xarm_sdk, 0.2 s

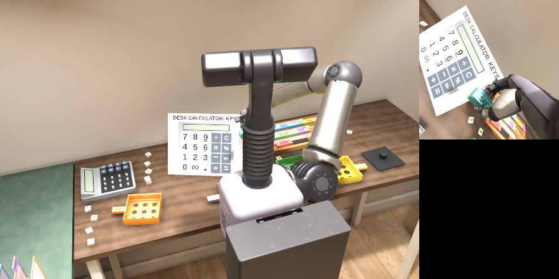R 525 -162 194, 0 1 -100, 100 0 0, 22, tips 14 21 104, 20 56 105, 6 56 105, -8 36 47. Base. Camera -548 261 995, 78 -21 -59, -29 -96 -5
arm.set_servo_cartesian([525.2, -162.4, 194.2, 179.8, -0.4, 89.8])
arm.set_gripper_position(227)
arm.move_thumb(13.8, 21.5, 104.2)
arm.move_index(19.7, 55.7, 105.4)
arm.move_middle(5.7, 55.6, 104.8)
arm.move_ring(-8.2, 35.7, 47.0)
base.move(0.0, 0.0, 0.0)

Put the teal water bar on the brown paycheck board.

arm.set_servo_cartesian([530.2, -252.2, 193.6, 179.9, 0.0, 89.7])
arm.set_gripper_position(73)
arm.move_thumb(14.8, 32.5, 101.3)
arm.move_index(19.2, 50.3, 103.5)
arm.move_middle(5.4, 50.3, 102.9)
arm.move_ring(-8.1, 35.7, 46.9)
base.move(0.2, 0.2, 0.0)
